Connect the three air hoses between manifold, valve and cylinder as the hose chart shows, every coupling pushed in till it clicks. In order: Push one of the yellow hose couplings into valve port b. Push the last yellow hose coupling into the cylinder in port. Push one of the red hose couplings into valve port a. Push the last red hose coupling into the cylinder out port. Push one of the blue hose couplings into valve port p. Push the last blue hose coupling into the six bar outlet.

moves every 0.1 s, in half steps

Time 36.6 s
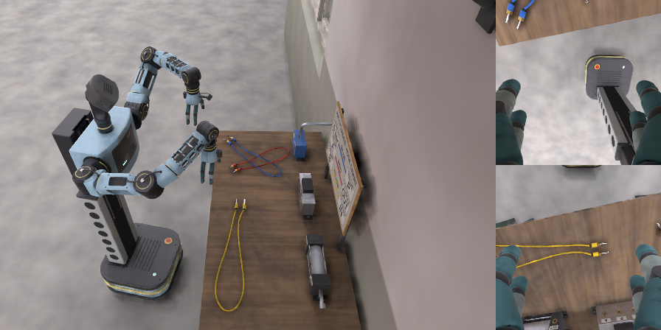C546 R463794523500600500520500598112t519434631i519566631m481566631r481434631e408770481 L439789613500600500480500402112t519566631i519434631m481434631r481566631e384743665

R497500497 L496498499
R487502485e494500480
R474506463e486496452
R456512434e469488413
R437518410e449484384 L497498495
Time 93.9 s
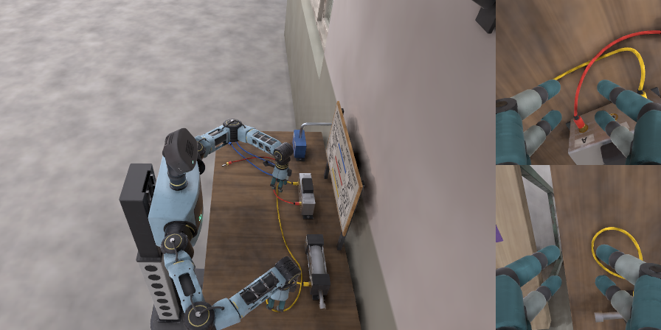C546 R527827394487599501510500600036t518474631i519526631m481526631r481473631e468778355 L540837543500600501551499586036t519526631i519474631m481474631r481526631e484794590

L389484611500594504500
L395498611500596504500
L401506611500598504500
L405510608500598502500
L407510608500596502500
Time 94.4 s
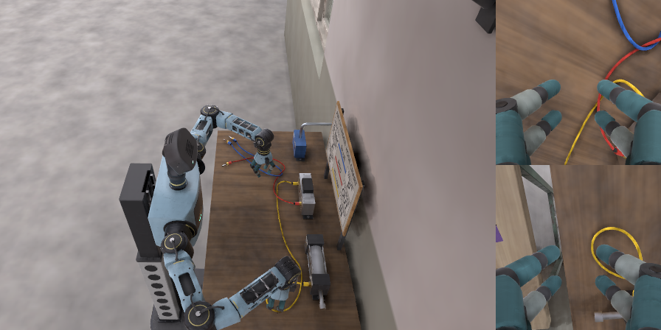C546 R527827394487599501510500600036t518474631i519526631m481526631r481473631e468778355 L520837565500600500593500536036t519526631i519474631m481474631r481526631e457785604

L409510606500596502500
L409510606500596502500e372440499
L407512606500596502500e378442487
L407512610498596500500e380448477
L405512612498596500500e388452469
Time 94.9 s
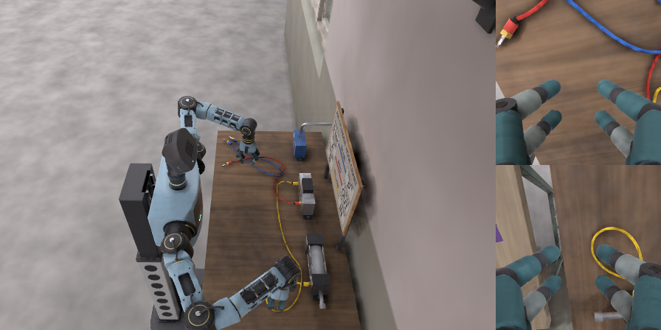C546 R527827394487599501510500600036t518474631i519526631m481526631r481473631e468778355 L502840587500600500596500471036t519526631i519474631m481474631r481526631e431773603

L401516617500594500500e394458463
L399522619500594500500e410470462
L405540610500586500500
L418556594500574500500
L442568564502558500500
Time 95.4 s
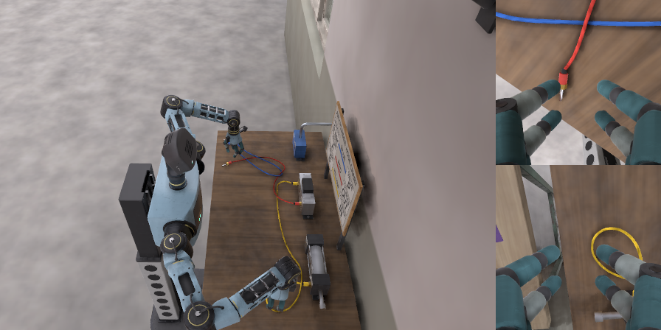C546 R527827394487599501510500600036t518474631i519526631m481526631r481473631e468778355 L484847608500600499564499423036t519526631i519474631m481474631r481526631e414767597

L466568538502544500500
L482550516502528500500
hold
hold
hold
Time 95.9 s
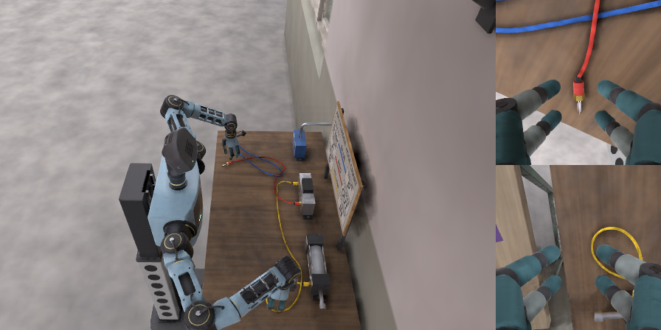C546 R527827394487599501510500600036t518474631i519526631m481526631r481473631e468778355 L481855612500600500551500414036t519526631i519474631m481474631r481526631e414767597

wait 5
L500498498
hold
hold
hold
hold
L502516500502504498500t500498500i500502500m500502500r500498500
L504532500502508496500t500493498i500511497m500511497r500489497
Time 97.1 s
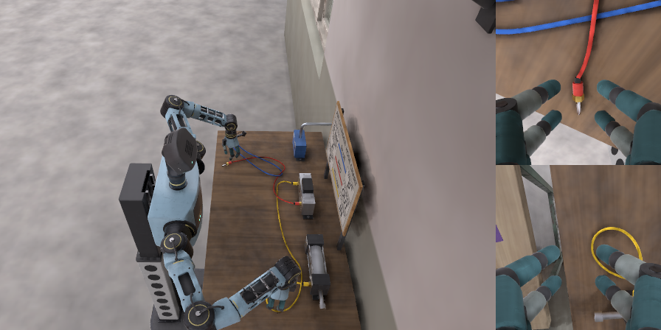C546 R527827394487599501510500600036t518474631i519526631m481526631r481473631e468778355 L482856611500600500550500413034t519525631i519475631m481475631r481525631e414767597

L506548500504512494500t500498500i500503500m500503500r500497500
L504556502504514494500t500492498i500512497m500512497r500488497
L502558500502512496500t500500501i500498501m500499501r500501501e520518512
L500554500t500496499i500507499m500507499r500494499
L498544500t500502501i500495502m500496502r500504502
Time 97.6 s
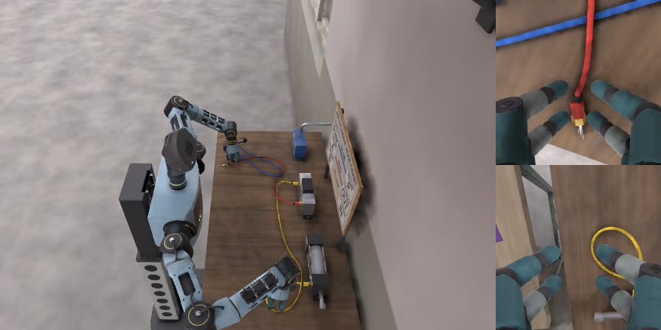C546 R527827394487599501510500600036t518474631i519526631m481526631r481473631e468778355 L483866612503600501544500410021t519520630i519482630m481482630r481518630e418770599

L498534500
L498522498
hold
L498504498502500498500m500498500
L498504500r500502500
